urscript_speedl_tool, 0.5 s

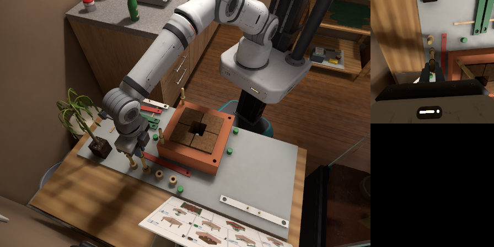R -157 614 325, 0 100 -1, 37 1 93, 12. Camera 797, -1 82 57, 100 1 0

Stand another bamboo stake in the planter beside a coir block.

speedl(in_tool([-0.115, 0.147, -0.121, 0.00, 0.00, 0.00]), a=5)
rq_move(255)
